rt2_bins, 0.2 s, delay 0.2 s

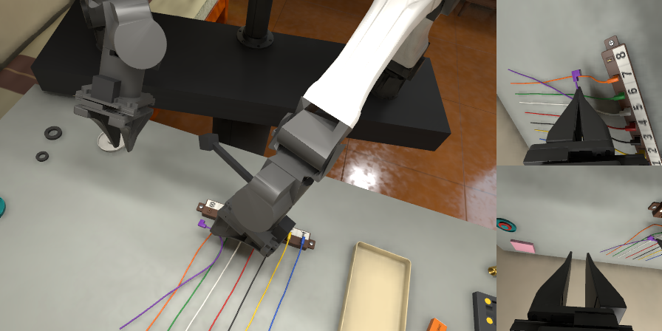R 347 -183 131, 57 -12 -81, 17 99 -3, 20. L 435 -19 48, 26 -32 -91, -80 46 -39, 0. Camera 675 -2 601, -56 4 -83, -10 99 11

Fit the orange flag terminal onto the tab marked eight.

0 138 162 122 129 125 128 188 129 137 132 103 132 118 255
